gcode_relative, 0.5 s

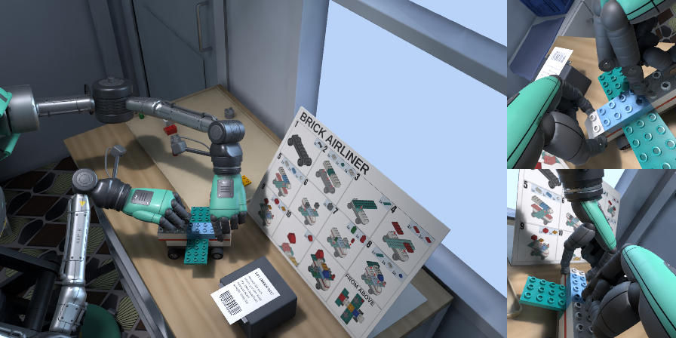R 511 40 930, 50 3 -86, 83 -30 47, 0, tips 21 44 80, 17 47 124, 6 44 75, -10 40 66, -22 39 60. L 592 33 903, 1 2 -100, 6 100 2, 16, tips 16 -25 124, 16 -67 125, 7 -45 62, -11 -43 56, -22 -41 51. Base. Camera 622 -628 1717, 4 72 -69, 100 -6 0

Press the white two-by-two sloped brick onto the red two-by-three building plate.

T1 G91 G1 X8.7 Y-18.6 Z3.3 A12.8 B-0.2 C23.3 S0.0
T2 G91 G1 X-4.5 Y12.1 Z30.4 A0.0 B0.1 C3.5 S25.3
T2 M100 (thumb) -0.2 7.6 0.1
T2 M100 (index) -0.3 -11.7 0.3
T2 M100 (middle) 0.0 0.5 3.8
T2 M100 (ring) 0.2 1.3 4.4
T2 M100 (little) -0.7 -0.5 1.4
